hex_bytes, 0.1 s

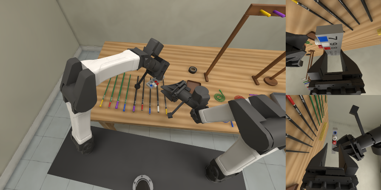R 108 527 365, -67 11 74, -14 -99 3, 36. L 90 519 445, 55 74 39, -66 10 74, 39. Camera 1492, 0 85 53, 100 0 0

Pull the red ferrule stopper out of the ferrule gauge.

7E38048098067D482B8518027DF80280B80280C9BA
